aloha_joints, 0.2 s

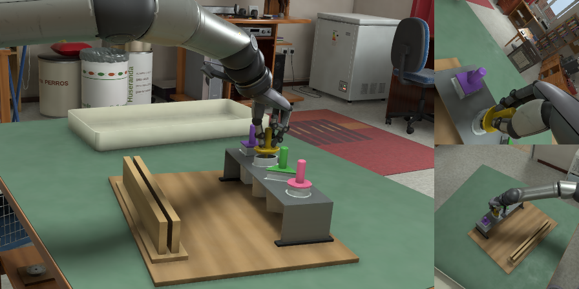R joints 102 21 63 69 -95 -43 41, 654 -24 128, 0 0 -100, 96 27 0, 7, tips 12 28 105, 20 48 105, 5 49 105, -9 35 49. Torso joints 784. Base. Camera 223 -959 432, 32 90 -30, 95 -32 6
[1.776, 0.361, 1.105, 1.204, -1.662, -0.745, 0.714, 0.09, 0.012, 0.028, 0.105, 0.020, 0.048, 0.105, 0.005, 0.049, 0.105, -0.009, 0.035, 0.049, 0.784, 0.000, 0.000, 0.000]

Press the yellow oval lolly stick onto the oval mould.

[1.773, 0.362, 1.095, 1.213, -1.679, -0.733, 0.737, 0.00, 0.013, 0.035, 0.103, 0.020, 0.045, 0.105, 0.005, 0.046, 0.105, -0.009, 0.034, 0.050, 0.784, 0.000, 0.000, 0.000]
